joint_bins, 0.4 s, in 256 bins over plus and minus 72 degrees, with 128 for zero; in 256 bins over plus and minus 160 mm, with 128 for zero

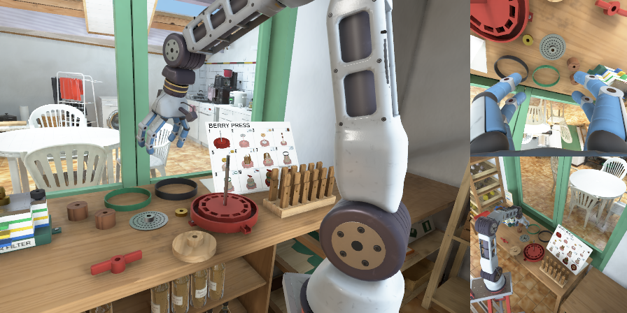R joints 34 8 109 0 44 -90, 718 -302 254, 28 -20 -94, 56 83 -1, 83, tips 18 -51 147, 18 49 147, -18 49 147, -18 -49 147. Torso joints 427. Camera 498 414 437, 2 -96 -28, -100 -4 7

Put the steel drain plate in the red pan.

119 136 145 83 96 199 158 128 128 128 128 127 128 128 127 128 128 129 128 128
